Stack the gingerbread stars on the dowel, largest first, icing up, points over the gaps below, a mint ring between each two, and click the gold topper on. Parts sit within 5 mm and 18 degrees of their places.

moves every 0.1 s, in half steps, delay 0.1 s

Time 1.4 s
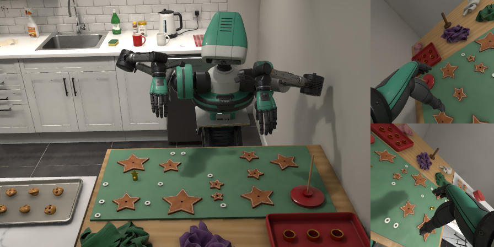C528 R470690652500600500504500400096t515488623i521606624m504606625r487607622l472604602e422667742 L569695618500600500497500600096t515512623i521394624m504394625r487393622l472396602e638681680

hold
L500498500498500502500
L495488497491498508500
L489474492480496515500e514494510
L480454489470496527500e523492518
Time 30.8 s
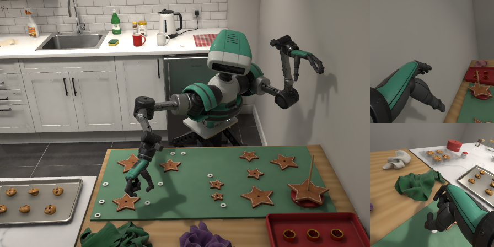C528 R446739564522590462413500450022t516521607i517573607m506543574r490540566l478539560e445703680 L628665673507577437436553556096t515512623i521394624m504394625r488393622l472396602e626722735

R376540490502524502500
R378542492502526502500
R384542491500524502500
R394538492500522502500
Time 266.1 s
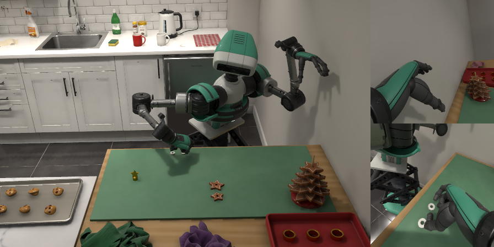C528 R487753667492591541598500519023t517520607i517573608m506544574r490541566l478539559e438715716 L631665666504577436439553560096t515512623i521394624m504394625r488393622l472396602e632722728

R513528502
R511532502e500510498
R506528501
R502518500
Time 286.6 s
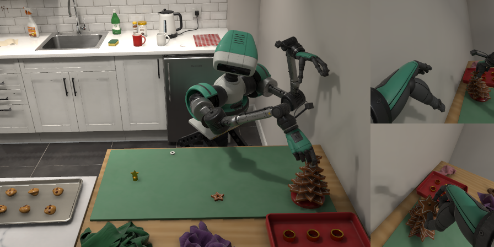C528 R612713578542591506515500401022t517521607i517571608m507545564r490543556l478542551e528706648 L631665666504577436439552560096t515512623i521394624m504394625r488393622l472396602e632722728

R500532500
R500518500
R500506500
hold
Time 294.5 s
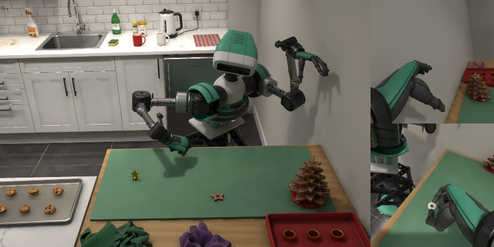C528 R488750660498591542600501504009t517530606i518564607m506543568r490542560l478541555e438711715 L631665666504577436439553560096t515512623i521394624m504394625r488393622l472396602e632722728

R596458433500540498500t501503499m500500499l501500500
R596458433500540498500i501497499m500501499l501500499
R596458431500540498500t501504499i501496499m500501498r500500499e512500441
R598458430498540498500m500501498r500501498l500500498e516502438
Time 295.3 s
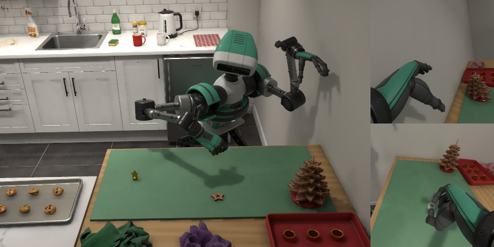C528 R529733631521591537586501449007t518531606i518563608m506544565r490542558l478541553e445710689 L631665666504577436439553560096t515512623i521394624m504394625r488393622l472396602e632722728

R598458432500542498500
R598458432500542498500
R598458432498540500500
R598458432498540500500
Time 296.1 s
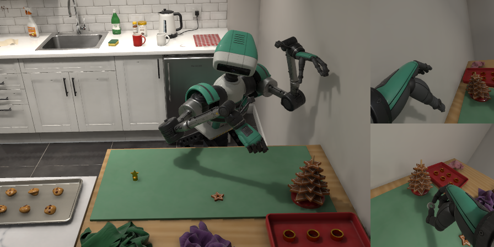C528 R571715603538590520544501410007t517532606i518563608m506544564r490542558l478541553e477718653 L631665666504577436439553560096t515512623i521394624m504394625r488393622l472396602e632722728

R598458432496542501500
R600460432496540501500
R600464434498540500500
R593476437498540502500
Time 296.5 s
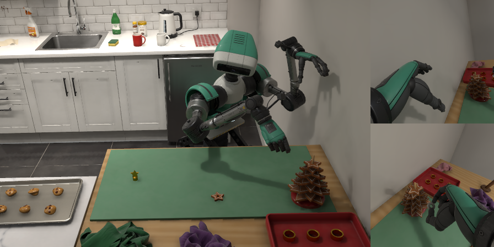C528 R592706588542590508517501402007t517532606i518563608m506544564r490542558l478541553e504714645 L631665666504577436439553560096t515512623i521394624m504394625r488393622l472396602e632722728

R582488443496536503500
R560496459496526501500
R536500475496516501500
R514500485
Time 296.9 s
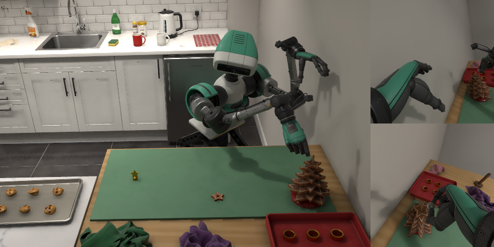C528 R608704578542591499496501400007t517532606i518563608m506544564r490542558l478541553e528705648 L631665666504577436439552560096t515512623i521394624m504394625r488393622l472396602e632722728

R503500495498504500500i500497499
Rt501502499i500498499m500500501r500500501
Rm500500502l501500501
R498500500m500500503r500499502
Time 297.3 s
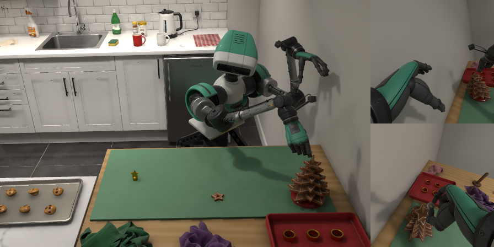C528 R609704577542591497493500400007t518532606i518563608m506544565r490542558l478541553e532703649 L631665666504577436439553560096t515512623i521394624m504394625r488393622l472396602e632722728

Rl501500502
hold
hold
R509500503
R519502505
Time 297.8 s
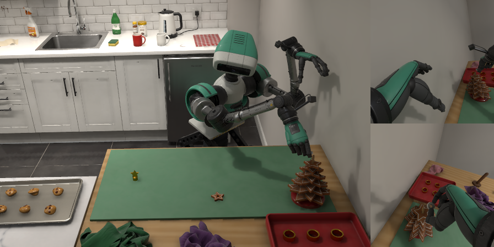C528 R609705577542591497493500400007t518532606i518563608m506544567r490541560l479541555e531704649 L631665666504577436439553560096t515512623i521394624m504394625r488393622l472396602e632722728

R524502508
R521502506
R513500506
R504502501e498498502
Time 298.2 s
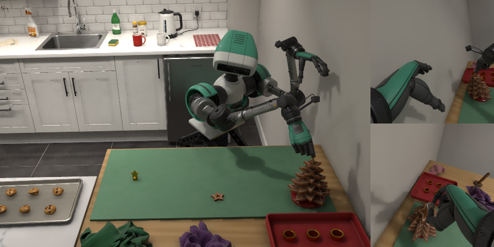C528 R613705578542591497493500400007t518532606i518563608m506544567r490541560l479541555e535703650 L631665666504577436439552560096t515512623i521394624m504394625r488393622l472396602e632722728

R498506500e491500497
R498512500
R500516500
R502516500
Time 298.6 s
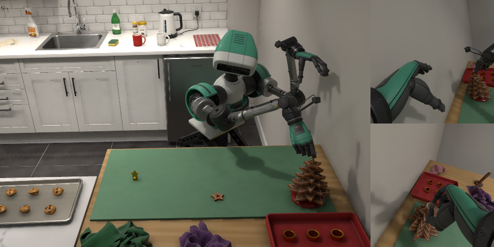C528 R613707578542591497493500400007t518532606i518563608m506544567r490541560l479541555e534703650 L631665666504577436439552560096t515512623i521394624m504394625r488393622l472396602e632722728

R500516500
R498516500
R500510498
hold
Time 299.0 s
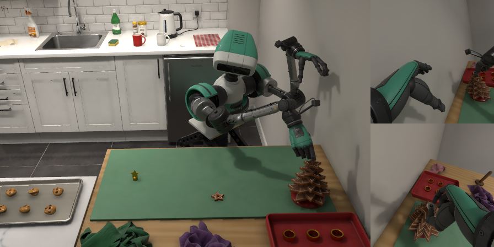C528 R613710578542591497493500400007t518532606i518563607m506544567r490541560l479541555e533705649 L631665666504577436439553560096t515512623i521394624m504394625r488393622l472396602e632722728

hold
Rt499504498
Ri500497499l500500499
Rm500500499
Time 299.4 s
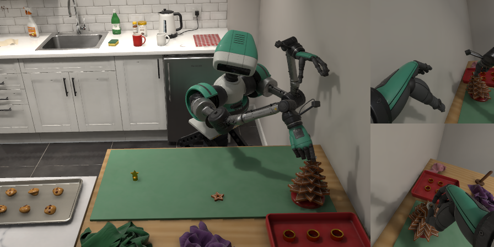C528 R614710578542591497493500400008t518531607i518563607m506544567r490541560l479541555e533706649 L631665666504577436439553560096t515512623i521394624m504394625r488393622l472396602e632722728

Rt500504498i500497499
Rt500503498i500498499m500499500
R498500500l500500501
R498506500m500500501
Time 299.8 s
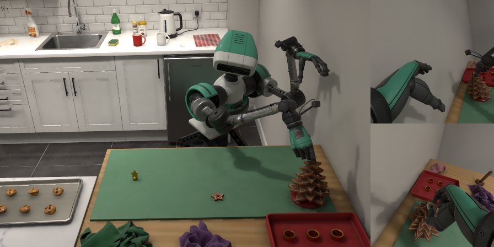C528 R614710578542591497493500400008t517531607i518563608m506544567r490541560l478541554e533706649 L631665666504577436439553560096t515512623i521394624m504394625r488393622l472396602e632722728

R498514500
R500522502
R500526502
R500520500
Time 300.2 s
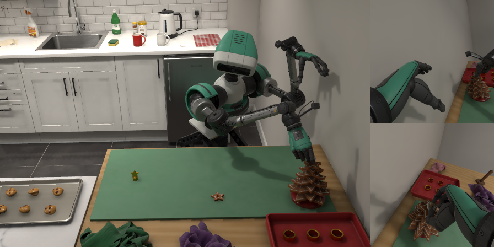C528 R613713578542591497493500400008t517531606i518564608m506544568r490541560l478541555e531708648 L631665666504577436439553560096t515512623i521394624m504394625r488393622l472396602e632722728

R500514500
hold
hold
R500502500
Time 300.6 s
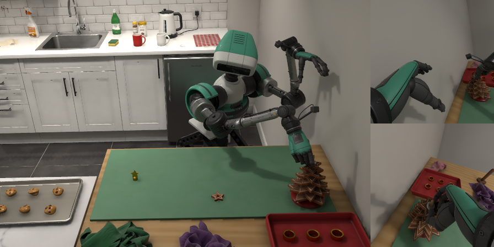C528 R613716578542591497493500400008t518531606i518564608m506544568r490541560l478541555e530710648 L631665666504577436439553560096t515512623i521394624m504394625r488393622l472396602e632722728

hold
hold
hold
Rt500502500i500498500
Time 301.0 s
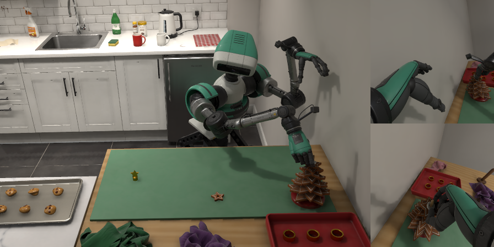C528 R613716578542591497493500400008t518531606i518564608m506544568r490541560l478541555e530710648 L631665666504577436439553560096t515512623i521394624m504394625r488393622l472396602e632722728

R500498500t500501500i500499500
Rt500499500i500501500
Rt500498500i500502500
Rt500497500i500503499
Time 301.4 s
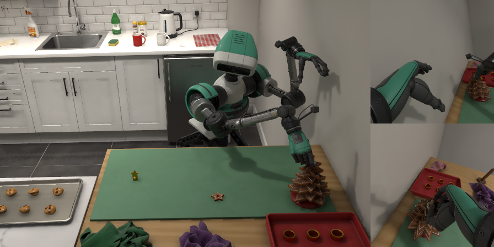C528 R613716578542591497493500400009t518531606i517565608m506544568r490541560l478541555e530710648 L631665666504577436439553560096t515512623i521394624m504394625r488393622l472396602e632722728

R500496502t500497500i500503500
R496484503t499492502i499506500m500500503r500500502l500500502
R488468502500502500500t499494501m500500505r500499504l501499503
R462454504500508500500t499496500r500499505
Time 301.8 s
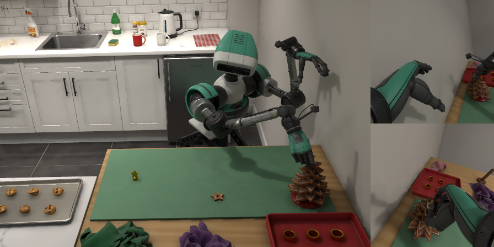C528 R613715578542591497493500400015t517526606i517569608m506544568r490541560l478540555e530709648 L631665666504577436439552560096t515512623i521394624m504394625r488393622l472396602e632722728

R432450508500514500500t500498499m500500503r500499503l501499503
R400458509500520500500t499495500i500505500r500500502e419496490
R378474513500522500500t499495500m500500501
R369492514500524500500m500500501
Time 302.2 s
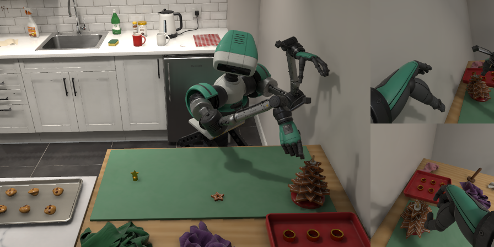C528 R600706579542591493484500401023t517521606i517573608m506544573r490540565l479539559e522707646 L631665666504577436439552560096t515512623i521394624m504394625r488393622l472396602e632722728

R371508516502526500500
R373524516502526502500
R377538515502526502500
R383556516502528502500
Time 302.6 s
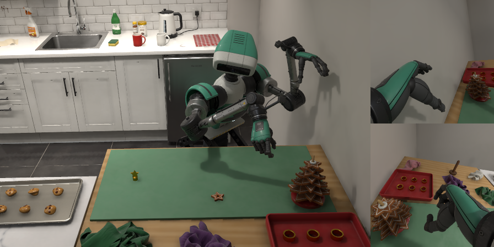C528 R573707582540590485466500406028t516517606i517577608m506544574r490540566l479539559e500712646 L631665666504577436439552560096t515512623i521394624m504394625r488393622l472396602e632722728

R391572515502528500500
R401588513500526500500
R411596511500526502500
R421602512502526502500
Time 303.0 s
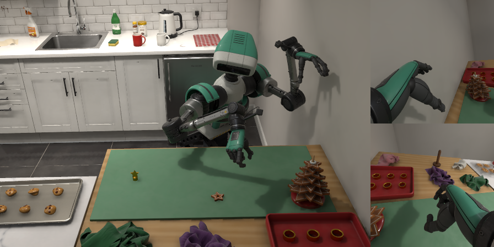C528 R550721584537590477448500415028t516517606i517577608m506544574r490540566l479539559e478718653 L631665666504577436439552560096t515512623i521394624m504394625r488393622l472396602e632722728

R427604511502524500500
R427600511502524500500
R429588510500522502500
R444564508500516502500
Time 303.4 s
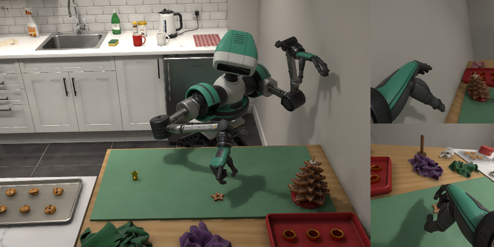C528 R534743586532590471433500426028t516517606i517577608m506544574r490540566l479539559e464718662 L631665666504577436439552560096t515512623i521394624m504394625r488393622l472396602e632722728

R464538504502510500500
R482516503
hold
hold
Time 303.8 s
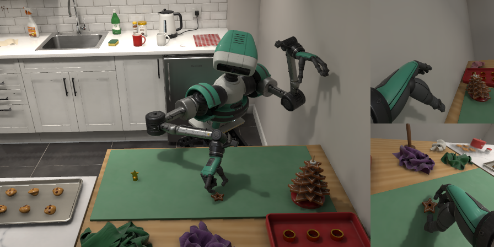C528 R525753587529591469427500432028t516517606i517577608m506544574r490540566l479539559e459716667 L631665666504577436439553560096t515512623i521394624m504394625r488393622l472396602e632722728

hold
hold
R495508495500502500500
R490518490
R490528488498502500500
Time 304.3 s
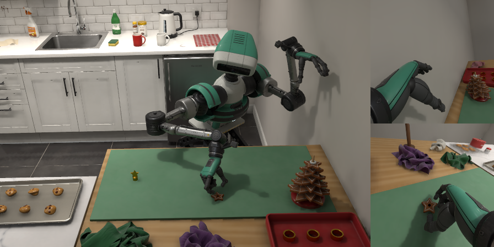C528 R524754586529591469426500432028t516517606i517577608m506544574r490540566l479539559e459716667 L631665666504577436439553560096t515512623i521394624m504394625r488393622l472396602e632722728

R490532490498502500500
R493528495
R498520500
hold
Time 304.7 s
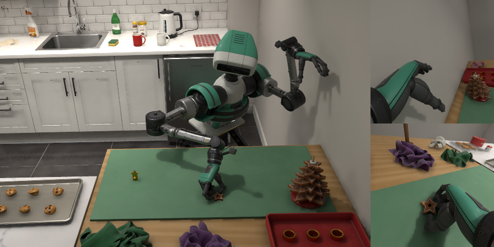C528 R523760584528591468426500433028t516517606i517577608m506544574r490540566l479539559e458717667 L631665666504577436439552560096t515512623i521394624m504394625r488393622l472396602e632722728

hold
hold
Ri499499499
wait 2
R500506500t500504500i500495500
hold
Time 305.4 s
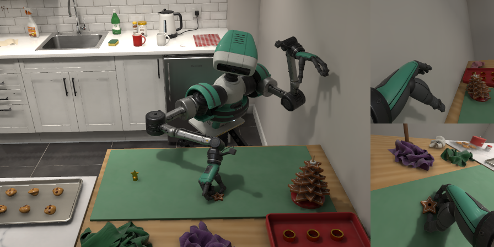C528 R523760585529590468426500433027t516518606i516576607m506544574r490540566l479539559e458717667 L631665666504577436439553560096t515512623i521394624m504394625r488393622l472396602e632722728

Rt500504500i500496501
R500502498t500504500i501496500
Ri501495500
Rt500503500i501495500
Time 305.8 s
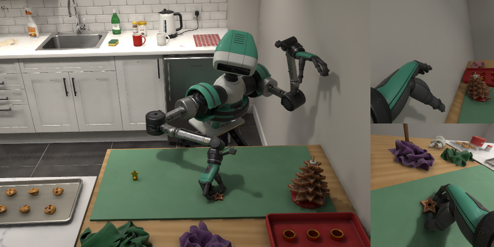C528 R523760585529590468426500433021t517521606i517570607m506544574r490540566l479539559e458717667 L631665666504577436439553560096t515512623i521394624m504394625r488393622l472396602e632722728

Rt499498500i500495500
Rt500501500i500499500
Rt499505499i500497498m500500498r500500499l500500499
Rt500509498i501494497m500500497r500500497l500500497
Rt500509498i501492497m500500497l501500497
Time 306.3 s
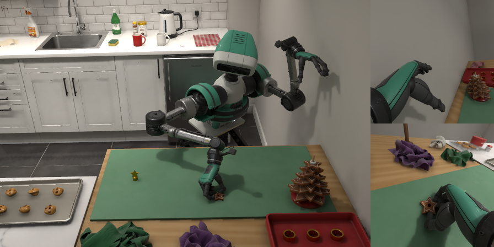C528 R523760585529590468426500433018t517523606i517567607m506544573r490540565l479539559e458717667 L631665666504577436439553560096t515512623i521394624m504394625r488393622l472396602e632722728

R500500500t500509497i502490496m500500497r500500497
R502486500m500500497r500500497l501501498
R508470499t500509497m500500497l500500498
R534448496500496500500t500505498i501492497m500500497r500500497l500500498
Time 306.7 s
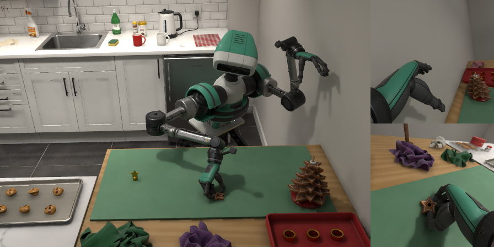C528 R523759585528591468426500433017t517524607i518568608m506544569r490540561l479540555e459717667 L631665666504577436439552560096t515512623i521394624m504394625r488393622l472396602e632722728

R562434495500492500500t499503499i500494498m500500497l500500498
R588426495500490500500i501494498m500500497r500501497l500501498e560516447
R602422493500488500500m500500497l500501498
R608416492500488500500m500501498
